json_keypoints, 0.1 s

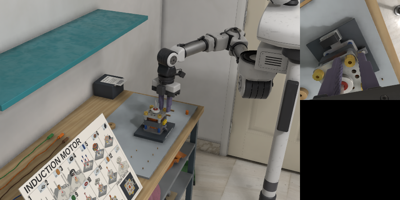R 590 -19 937, 1 1 -100, -96 26 0, 26. Base. Camera 102 1380 1733, 33 -83 -46, -93 -38 2
{"arm": {"points": [589.0, -19.5, 1057.4, 611.7, -24.6, 937.5, 567.6, -12.5, 937.3]}, "base": [0.0, 0.0, 0.000]}

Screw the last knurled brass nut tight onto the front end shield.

{"arm": {"points": [588.9, -19.4, 1057.4, 614.0, -25.1, 937.5, 565.0, -11.9, 937.3]}, "base": [-0.2, 0.1, 0.000]}
